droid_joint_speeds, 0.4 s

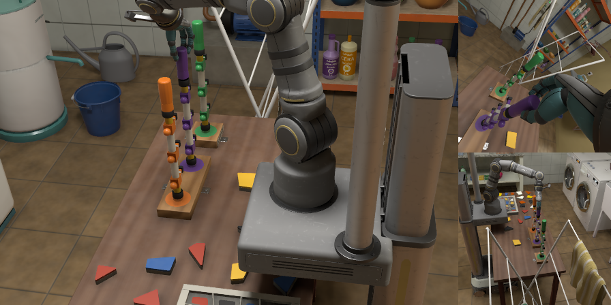R joints 39 10 14 94 -41 75 93, 391 -275 372, 1 0 -100, -30 -96 0, 32, tips 12 16 105, 21 61 106, 5 61 105. Torso joints 588. Base. Camera -20 1079 1069, 18 -79 -58, -98 -19 -4

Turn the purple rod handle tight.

[0.20, -0.45, -0.28, 0.51, 0.98, -1.23, -2.46, 0.61, 0.000, 0.003, 0.000, 0.000, 0.000, 0.000, 0.000, 0.000, 0.000, 0.000, 0.000, 0.000, 0.000]
